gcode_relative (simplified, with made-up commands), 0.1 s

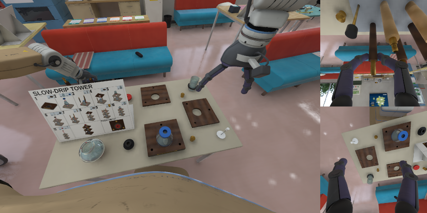R 369 -177 370, 0 0 -100, 0 100 0, 126, tips 0 -74 146, 0 74 147. L 608 481 158, 55 17 -82, -30 95 0, 15, tips 0 15 145, 0 -17 146. Base. Head 4 54. Camera 96 7 633, 58 4 -81, 7 -100 0

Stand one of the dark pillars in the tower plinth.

T2 G91 G1 X0.0 Y0.0 Z8.1 A0.0 B0.0 C0.0 S0.4
